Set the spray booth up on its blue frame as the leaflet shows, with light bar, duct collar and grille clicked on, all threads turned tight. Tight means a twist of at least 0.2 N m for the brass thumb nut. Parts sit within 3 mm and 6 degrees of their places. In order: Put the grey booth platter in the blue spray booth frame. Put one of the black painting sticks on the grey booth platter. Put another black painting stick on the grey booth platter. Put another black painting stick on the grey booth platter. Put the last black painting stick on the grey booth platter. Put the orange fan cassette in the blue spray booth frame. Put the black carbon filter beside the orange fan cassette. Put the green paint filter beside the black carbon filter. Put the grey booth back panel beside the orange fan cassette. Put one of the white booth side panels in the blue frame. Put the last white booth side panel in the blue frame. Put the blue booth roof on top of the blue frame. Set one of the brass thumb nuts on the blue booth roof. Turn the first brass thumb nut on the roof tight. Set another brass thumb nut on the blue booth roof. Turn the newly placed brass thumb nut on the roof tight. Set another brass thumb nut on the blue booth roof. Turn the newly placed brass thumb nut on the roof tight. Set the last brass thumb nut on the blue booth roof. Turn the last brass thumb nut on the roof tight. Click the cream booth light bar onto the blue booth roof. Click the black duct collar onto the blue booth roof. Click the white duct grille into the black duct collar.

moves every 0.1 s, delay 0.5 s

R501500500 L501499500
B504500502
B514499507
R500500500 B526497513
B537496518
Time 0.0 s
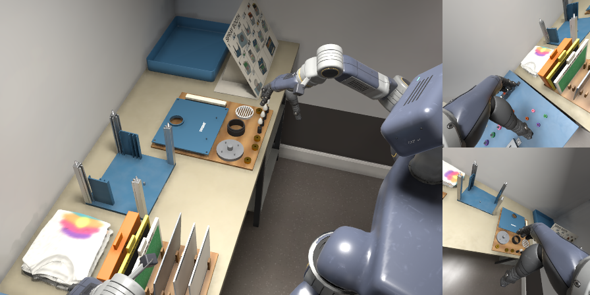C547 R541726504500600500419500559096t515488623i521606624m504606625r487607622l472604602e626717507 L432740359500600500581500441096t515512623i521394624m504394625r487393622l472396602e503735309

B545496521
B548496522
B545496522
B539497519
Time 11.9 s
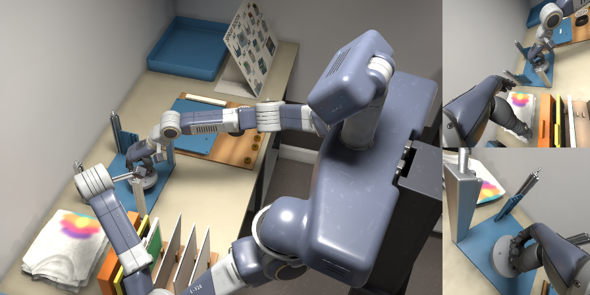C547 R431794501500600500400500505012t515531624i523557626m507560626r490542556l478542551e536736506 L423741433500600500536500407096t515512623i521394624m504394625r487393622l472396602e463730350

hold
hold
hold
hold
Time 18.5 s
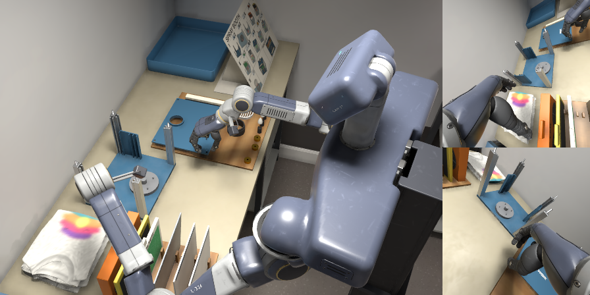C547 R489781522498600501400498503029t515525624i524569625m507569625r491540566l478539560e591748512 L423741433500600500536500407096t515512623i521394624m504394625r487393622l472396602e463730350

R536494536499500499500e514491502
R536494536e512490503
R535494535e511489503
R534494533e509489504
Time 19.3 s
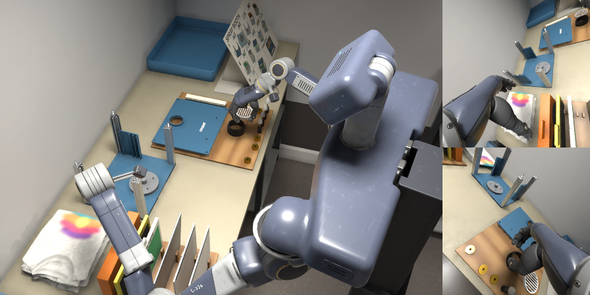C547 R522776554499600500400499503029t515525624i524569625m507569625r491540566l478539560e609741511 L423741433500600500536500407096t515512623i521394624m504394625r487393622l472396602e463729350

R505519503
R501520499
R500515499
R500509499
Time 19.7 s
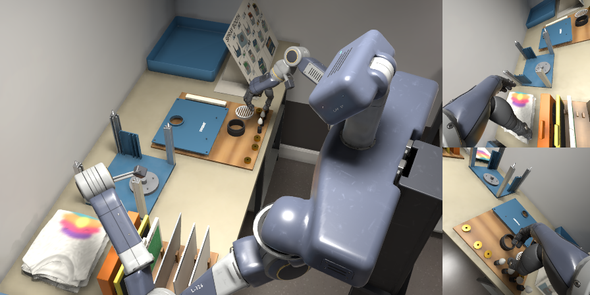C547 R533776566500600499400500504029t515525624i524569625m507569625r491540566l478539560e611738513 L423741433500600500536500407096t515512623i521394624m504394625r487393622l472396602e463730350

R501505499
R501502499
hold
hold
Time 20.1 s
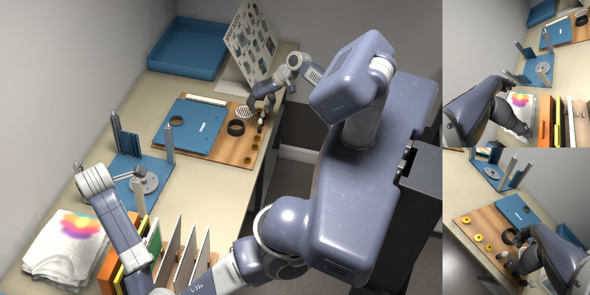C547 R534784567500600499400500504029t515525624i524569625m507569625r491540566l478539560e610741511 L423741433500600500536500407096t515512623i521394624m504394625r487393622l472396602e463730350

hold
hold
hold
hold
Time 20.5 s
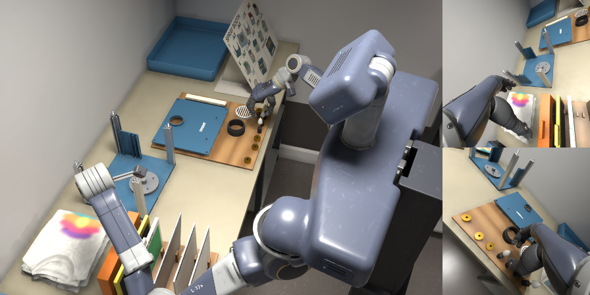C547 R534786567500600500400500504029t515525624i524569625m507569625r491540566l478539560e610742510 L423741433500600500536500407096t515512623i521394624m504394625r487393622l472396602e463730350

hold
R500499498
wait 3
R500505498
R500510497
R500513497
R501514498
R501512499e499501499
R501508499
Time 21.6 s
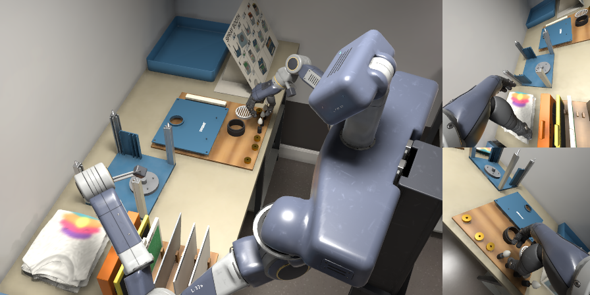C547 R534786566500600500400500504029t515525624i524569625m507569625r491540566l478539560e610742510 L423741433500600500536500407096t515512623i521394624m504394625r487393622l472396602e463730350

R501505499
R500503499
hold
hold
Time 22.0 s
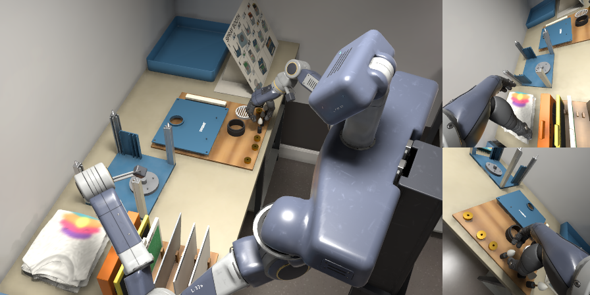C547 R534792566500600499400500504029t515525624i524569625m507569625r491540566l478539560e609744509 L423741433500600500536500407096t515512623i521394624m504394625r487393622l472396602e463730350

hold
R501499499t500504500i500496500m500495500
hold
Ri500496500m500495500
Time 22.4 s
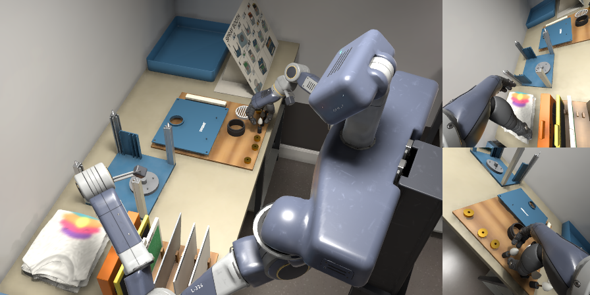C547 R534794566500600500400500504029t515525624i524569625m507569625r491540566l478539560e609744508 L423741433500600500536500407096t515512623i521394624m504394625r487393622l472396602e463730350

Rt500503500i500495500m500495500
Rm500495500
Rt500503500i500495500m500495500
Rt500503500i500495500m500495500
Rt500503500i500495500m500495500
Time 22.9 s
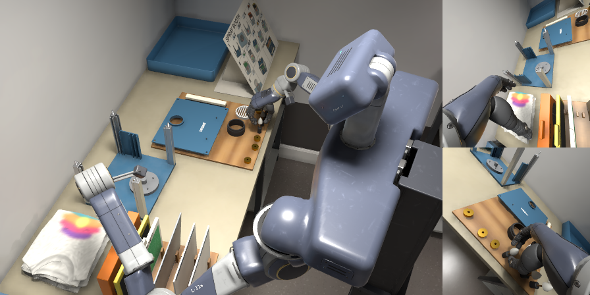C547 R534794566500600500400500504021t515528624i524565625m507564625r491540566l478539560e609744508 L423741433500600500536500407096t515512623i521394624m504394625r487393622l472396602e463730350

Rt500498500i500495500m499500500
hold
Rt500506498i500499499m500497498l501500499
Rt501512498i499498499m500494498r500500497l501500497
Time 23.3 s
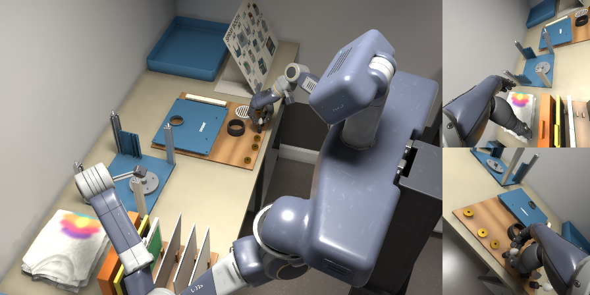C547 R534794566500600500400500504013t515530624i524560625m507559626r491540566l478539560e609744508 L423741433500600500536500407096t515512623i521394624m504394625r487393622l472396602e463730350

Rt500507499m500496499
Rt500506499i499497499m500495499r500500497l500500497
Rt500507498i499495498m500494497r500500497l500500498
Rt500508498l500500498
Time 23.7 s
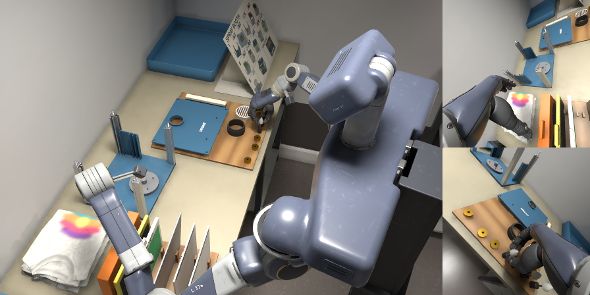C547 R534794566500600500400500504013t515529624i524556626m506558625r491540566l479539560e609744508 L423741433500600500536500407096t515512623i521394624m504394625r487393622l472396602e463730350

Rr499500497l501501498
R500495499i499497499m499495498r499500497l501501498
R500488499l500501498
R500480498r500501498l500500498
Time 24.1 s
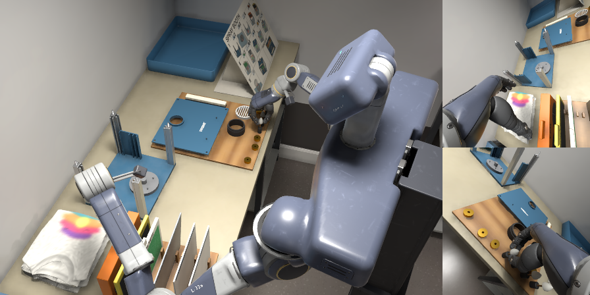C547 R534794566500600500400500504011t515531624i523556625m507558626r491540562l479539556e609744508 L423741433500600500536500407096t515512623i521394624m504394625r487393622l472396602e463730350

R499474497
R494475491i500497499r500501499l500501498
R487480482
R480484474r500501499e501499501
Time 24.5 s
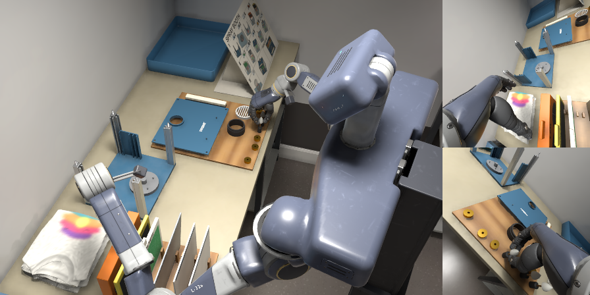C547 R534792566500600499400500504011t515531624i523556625m506557625r490540559l479540553e609744509 L423741433500600500536500407096t515512623i521394624m504394625r487393622l472396602e463730350

R473484467
R471483463
R470483461500501500500r500501499
R469483462e489499506
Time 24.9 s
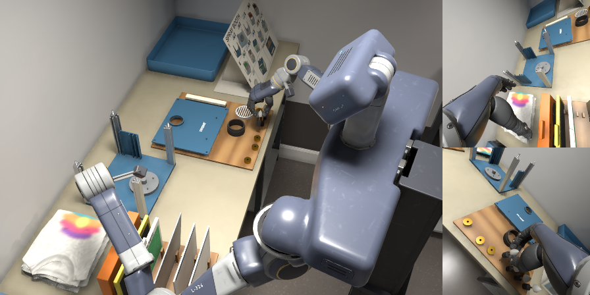C547 R531782562500600500400500504010t515531624i524556625m506557625r490541557l478541551e610742510 L423741433500600500536500407096t515512623i521394624m504394625r487393622l472396602e463730350

R468484462e486497510
R467486464e481498511
R465489465e476498512
R463491466500501501500e471497513
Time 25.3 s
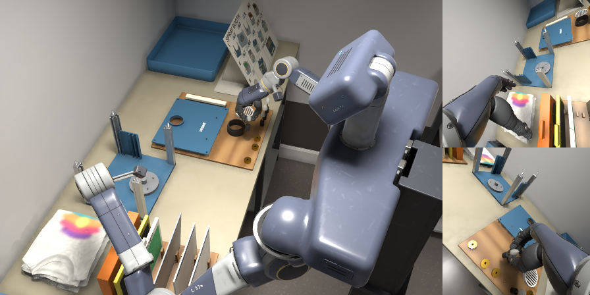C547 R518775547500600500400500505010t515531624i524556625m506557625r490542556l478541551e608743510 L423741433500600500536500407096t515512623i521394624m504394625r487393622l472396602e463730350

R461493468
R460496469
R459498471
R457500474500501500500t500510497r499501500
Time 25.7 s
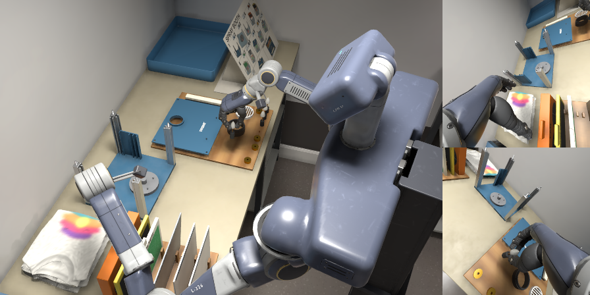C547 R503769531500600500400500505010t515531624i524556625m506557625r490542556l478541551e600742515 L423741433500600500536500407096t515512623i521394624m504394625r487393622l472396602e463729350

R456501476e455491506
R455503478e456490503
R454504480500501501500t499510497m500493497e455491499
R454505483t499511497i499496499e455491495
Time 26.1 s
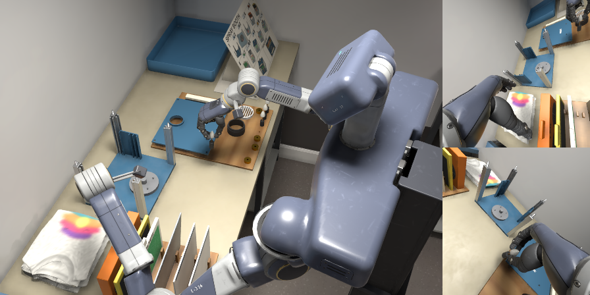C547 R484767518500600500400500506010t515531624i524556625m506557625r490542556l478541551e584741520 L423741433500600500536500407096t515512623i521394624m504394625r487393622l472396602e463730350

R453507485t500512496i499496498m500492496e455490491
R453508487e455489488
R453508488e456488484
R454508489500501501500t500512497i499496499e457488480
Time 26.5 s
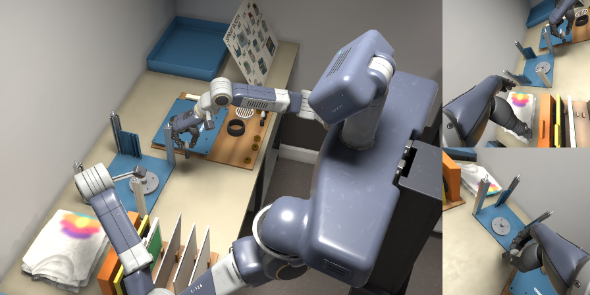C547 R464769508501600499400501507010t515531624i524556625m506557625r490543556l478541551e564736521 L423741433500600500536500407096t515512623i521394624m504394625r487393622l472396602e463730350

R456508490e459487478
R463509491
R473510494
R485515498
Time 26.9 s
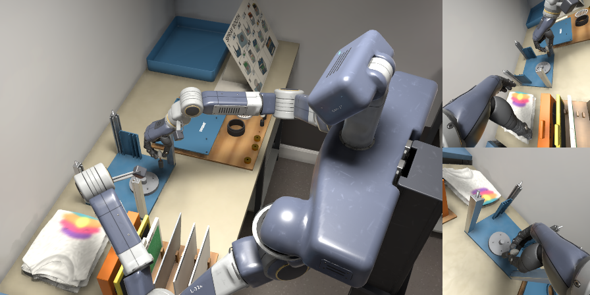C547 R442772502501600499400501507010t515531624i524556625m506557625r490543556l478541551e544731516 L423741433500600500536500407096t515512623i521394624m504394625r487393622l472396602e463730350

R495522500
R500522501t500510497i500497499m499493497
R502516502t500508497i500498499m499494497
R502509501
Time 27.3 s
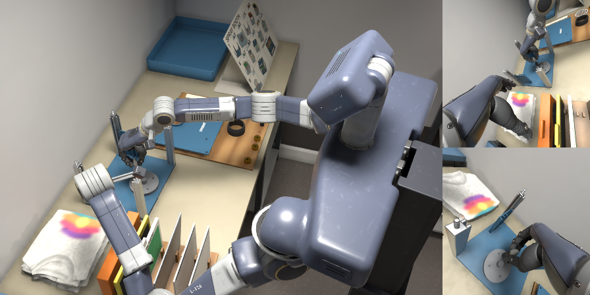C547 R425777497501600499400501508010t515531624i523556625m506557625r490543556l478541551e529727507 L423741433500600500536500407096t515512623i521394624m504394625r487393622l472396602e463730350

R502505500t500508498
R501502500
hold
R502499500501501500500
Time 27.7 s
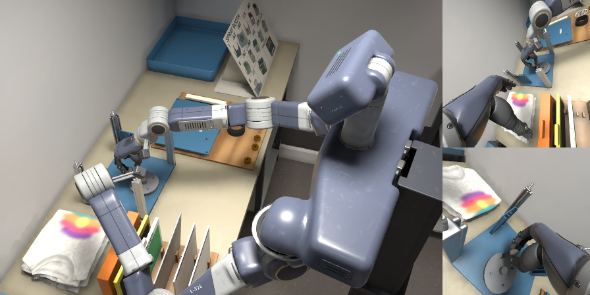C547 R423785497500600499400500508010t515531624i524556625m506557625r490543556l478541551e528729503 L423741433500600500536500407096t515512623i521394624m504394625r487393622l472396602e463730350

R502499500
R502499500500500500500
hold
hold
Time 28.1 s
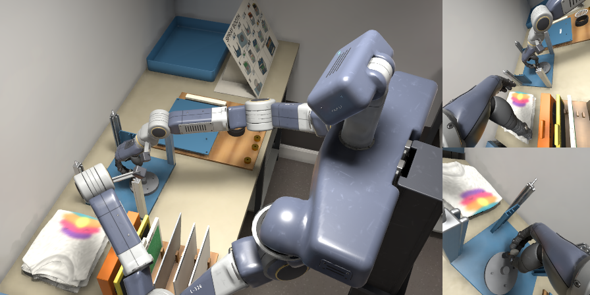C547 R423787497500600499400500508010t515531624i524556625m506557625r490543556l478541551e528730503 L423741433500600500536500407096t515512623i521394624m504394625r487393622l472396602e463730350

hold
hold
hold
R502499500
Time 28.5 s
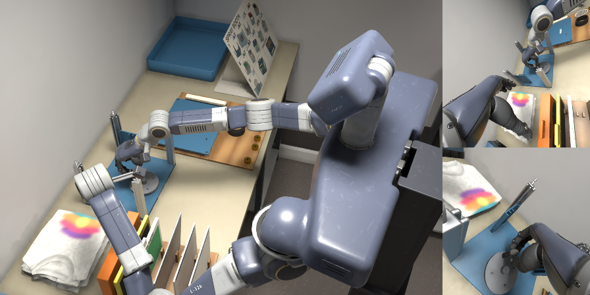C547 R423787497500600500400500509010t515531624i524556625m506557625r490543556l478541551e528730503 L423741433500600500536500407096t515512623i521394624m504394625r487393622l472396602e463730350

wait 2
R502500500501500500500
R502500500503500499500
R502500499504500498500
R501501499
R502503500
R502503500
R502503500
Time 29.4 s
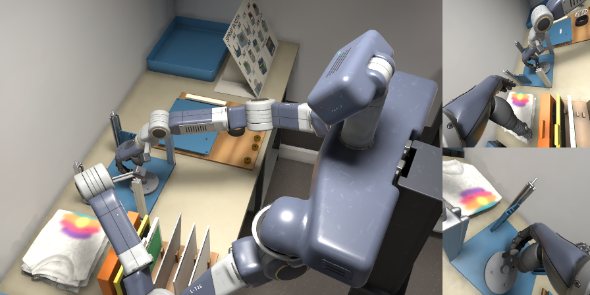C547 R424788498501600502400501509010t515531624i524556625m506557625r490543556l478541551e528730503 L423741433500600500536500407096t515512623i521394624m504394625r487393622l472396602e463730350

R501503500
R501503500
R502503499
R502502500
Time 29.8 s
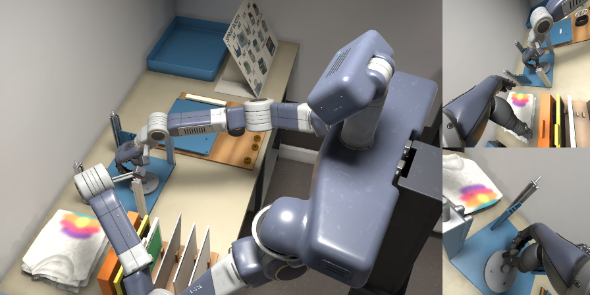C547 R424789498502600504400502509010t515531624i524556625m506557625r490543556l478541551e527730502 L423741433500600500536500407096t515512623i521394624m504394625r487393622l472396602e463730350

hold
hold
hold
hold
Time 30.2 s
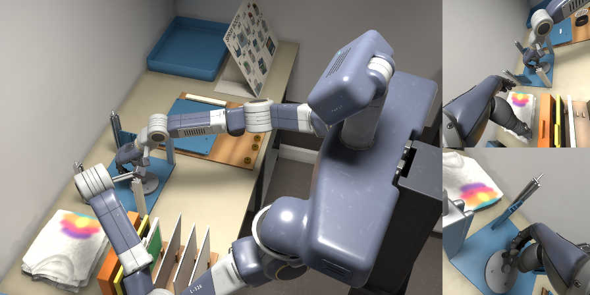C547 R424791498502600504400502509010t515531624i524556625m506557625r490543556l478541551e527730501 L423741433500600500536500407096t515512623i521394624m504394625r487393622l472396602e463730350

hold
Rt500505499i500499500m500497499
Rt500499500i500499500m500499500
Rt500498500i500502500m500501500
Rt500497500i500503500m500503500
Rt500497500i500505500m500504500
Rt500495500i500509500m500509500r500499502l500499501
Rt500498500i500508500r500500504l501498505
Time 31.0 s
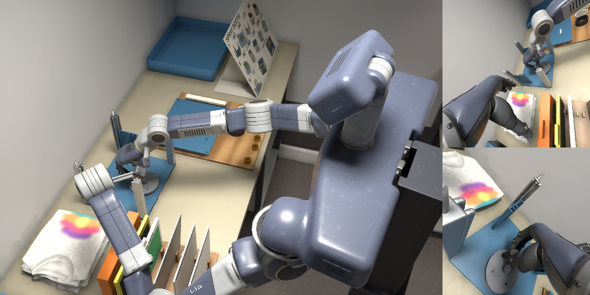C547 R424791498502600504400502509011t515531624i524556625m506557625r490543556l478541551e527730501 L423741433500600500536500407096t515512623i521394624m504394625r487393622l472396602e463730350

Rr500499504l500499504
Ri500503500m501502500r501497504l500499503
Rr500498504l500499504
Rr500499505l501499504
